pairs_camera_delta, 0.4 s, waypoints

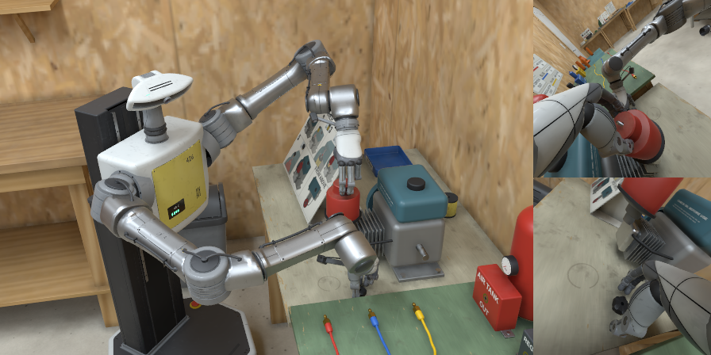R 247 299 1508, 5 87 50, 40 -48 79, 59, tips 12 13 134, 26 88 135, 7 89 135, -11 44 71. L 210 20 1547, 5 86 50, -5 -50 87, 46, tips 13 -19 134, 26 -81 136, 7 -80 135, -11 -44 68. Base. Camera 1045, -5 -86 -50

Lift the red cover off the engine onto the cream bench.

R: position x=+0 y=+0 z=+0 rotation rx=+0.0 ry=+0.1 rz=+0.0 grip=+1 thumb thumb_x=+0 thumb_y=+0 thumb_z=+0 middle middle_x=+0 middle_y=+0 middle_z=+0 ring ring_x=+0 ring_y=+0 ring_z=+0 | L: position x=+0 y=-9 z=-5 grip=-15 thumb thumb_x=+1 thumb_y=-19 thumb_z=-3 index index_x=-1 index_y=+10 index_z=-1 middle middle_x=+0 middle_y=+9 middle_z=-2 ring ring_x=+0 ring_y=-1 ring_z=-5 | base forward=+0 left=+0 turn_left=+0.0
